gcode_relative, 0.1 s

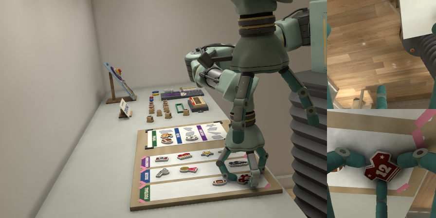R 433 27 832, 0 0 -100, -74 67 0, 48, tips 0 -32 132, 28 16 132, -27 16 132. L 530 275 1057, 0 0 -100, 0 -100 0, 142, tips 0 82 147, 71 -41 147, -71 -41 147. Base. Camera 893 867 1251, -29 -93 -22, -94 32 -11

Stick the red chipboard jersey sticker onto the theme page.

T1 G91 G1 X0.0 Y0.0 Z0.0 A0.0 B0.0 C0.0 S41.7
T1 M100 (thumb) 0.0 5.0 -0.1
T1 M100 (index) -4.0 -3.1 -0.8
T1 M100 (middle) 4.0 -2.1 -0.8
